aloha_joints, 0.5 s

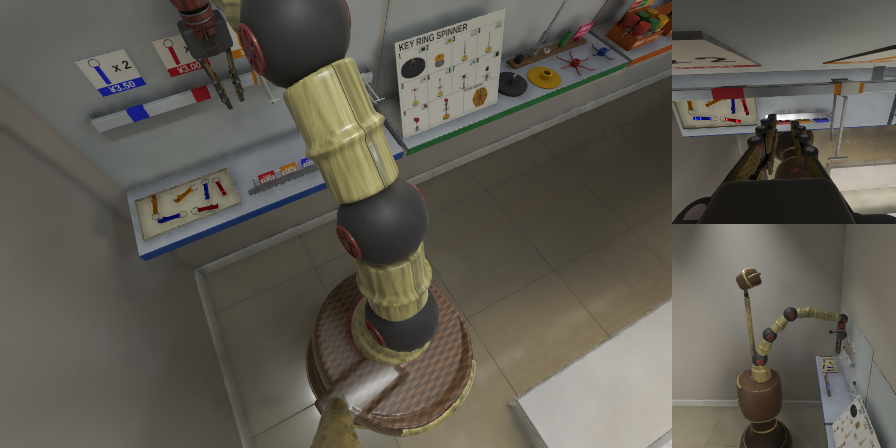R joints 1 25 11 69 -2 78 10, 690 -26 290, -7 -4 -100, -19 -98 5, 22. Torso joints 154. Base. Camera 29 153 825, 35 -28 -89, -61 -79 0
[0.024, 0.443, 0.197, 1.203, -0.040, 1.360, 0.181, 0.17, 0.154, 0.000, 0.000, 0.000]

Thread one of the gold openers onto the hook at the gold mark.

[-0.155, 0.481, 0.260, 1.229, -0.034, 1.183, 0.373, 0.17, 0.154, 0.000, 0.000, 0.000]
